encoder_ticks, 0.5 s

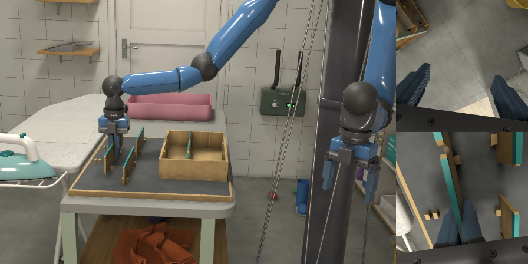R joints 27 35 52 0 -86 -68, 575 -463 56, 0 0 -100, -66 75 0, 9. L joints 15 14 101 0 -115 -15, 494 324 148, 0 0 -100, 0 100 0, 94. Torso joints 809. Base. Camera 1490 741 585, -71 -64 -29, -68 73 4
2350,2443,2638,2048,1065,1279,9,2216,2208,3198,2048,738,1880,94,809,0,0,2048

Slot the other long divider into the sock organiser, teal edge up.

2349,2434,2780,2048,932,1279,0,2215,2208,3197,2048,738,1881,94,809,0,0,2048
